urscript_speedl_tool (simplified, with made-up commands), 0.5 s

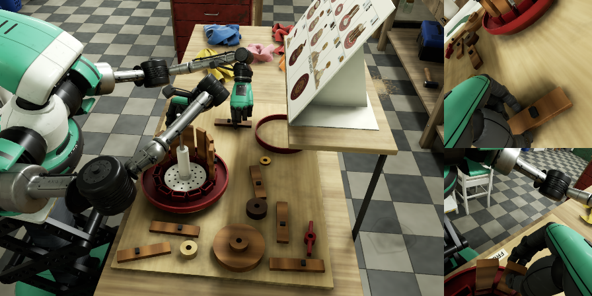R -143 662 834, -34 93 -11, -38 -3 92, 10, tips 15 33 125, 24 58 126, 7 58 126, -10 42 56, -22 42 51. L 42 798 1050, 0 100 0, 11 0 99, 19, tips 15 -24 125, 15 -72 126, 6 -44 74, -10 -40 66, -21 -39 60. Base. Camera 826, -1 66 75, 100 1 0

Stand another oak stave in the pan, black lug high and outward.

right: speedl(in_tool([0.019, 0.000, -0.054, -0.01, -0.01, 0.04]), a=5)
right: rq_move(166)
right: set_thumb([0.000, -0.022, 0.000])
right: set_index([0.001, 0.025, 0.000])
right: set_middle([0.000, 0.025, 0.000])
right: set_ring([0.000, -0.003, 0.011])
right: set_little([0.000, -0.003, 0.010])
left: speedl(in_tool([0.000, 0.000, 0.000, 0.00, 0.00, 0.00]), a=5)
left: rq_move(255)
left: set_thumb([0.001, -0.025, -0.006])
left: set_index([0.003, 0.026, -0.008])
left: set_middle([0.000, -0.001, -0.003])
left: set_ring([0.000, 0.000, -0.003])
left: set_little([0.000, 0.000, -0.003])
set_base([0.000, 0.000, 0.000])
